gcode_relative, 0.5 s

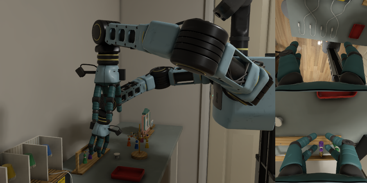R 593 -114 876, 20 -3 -98, 15 99 0, 20, tips 19 -18 131, 19 18 131, -19 18 131, -19 -18 131. L 453 255 1131, 0 0 -100, 0 -100 0, 112, tips 19 66 131, 19 -66 131, -19 -66 131, -19 66 131. Base. Camera 267 1004 1290, 14 -98 -13, -99 -14 1

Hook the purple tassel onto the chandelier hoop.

T1 G91 G1 X8.4 Y-0.8 Z-4.7 A-0.3 B0.1 C0.6 S19.5
